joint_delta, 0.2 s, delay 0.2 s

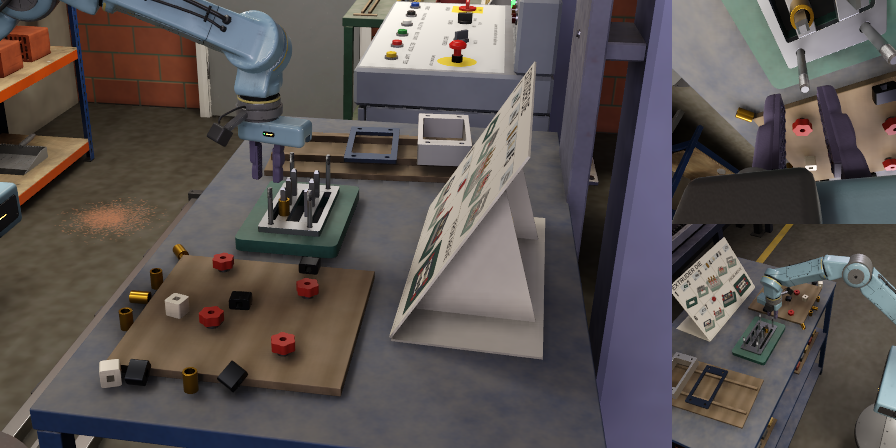R joints 4 49 16 67 -36 79 -89, 694 42 117, -1 0 -100, 98 -19 -1, 23. Torso joints 503. Base. Camera 1021 -1163 615, -16 89 -43, 98 17 0

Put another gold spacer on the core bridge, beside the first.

R555452446634575404713510 B500500500
